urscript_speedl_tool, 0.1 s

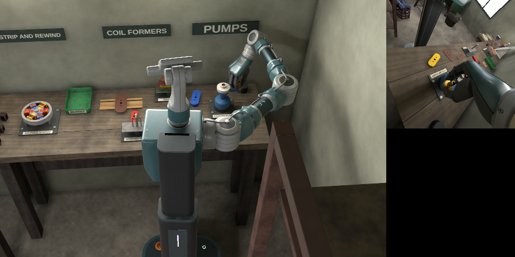R 217 1404 1600, 0 100 0, -78 0 -62, 21, tips 15 28 125, 24 63 126, 6 64 126, -10 40 66, -21 39 59. Base. Camera 1545, 1 73 69, 100 -1 0

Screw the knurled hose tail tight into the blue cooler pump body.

speedl(in_tool([-0.003, -0.001, 0.004, -0.07, -0.03, 0.97]), a=5)
rq_move(245)
set_thumb([0.001, 0.051, -0.021])
set_index([-0.011, -0.030, -0.011])
set_middle([-0.002, -0.027, -0.013])
set_ring([0.000, 0.000, 0.000])
set_little([0.000, 0.000, 0.000])
set_base([0.000, 0.000, 0.00])
